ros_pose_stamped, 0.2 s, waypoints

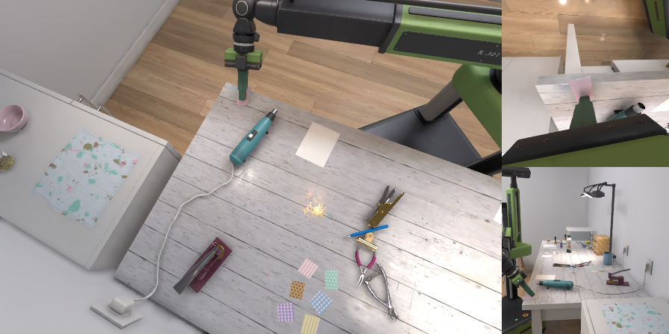R 767 -313 17, 30 50 -82, -86 51 0, 0. Camera 858 192 743, -4 -33 -94, -94 33 -8
pose: {position: {x: 0.7672, y: -0.3130, z: 0.0171}, orientation: {x: -0.471, y: 0.829, z: 0.150, w: 0.263}}
gripper: {position: 0.0000}

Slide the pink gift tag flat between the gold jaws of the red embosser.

pose: {position: {x: 0.7617, y: -0.3227, z: 0.0151}, orientation: {x: -0.472, y: 0.830, z: 0.147, w: 0.258}}
gripper: {position: 0.0003}
